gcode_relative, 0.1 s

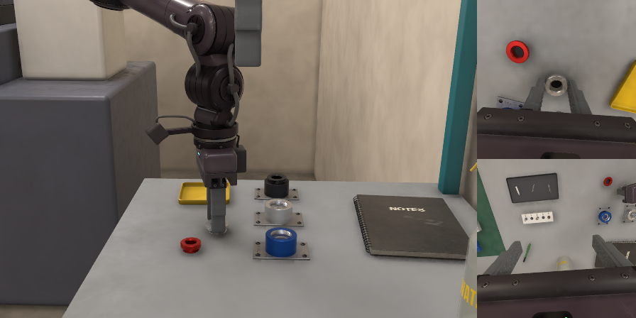R 556 -58 1165, 0 0 -100, 0 100 0, 110. L 502 205 871, 0 0 -100, -22 98 0, 35. Camera 565 -561 1217, -4 95 -31, 100 4 0

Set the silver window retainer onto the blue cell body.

T2 G91 G1 X0.4 Y0.0 Z1.5 A0.0 B0.0 C0.0 S28.8
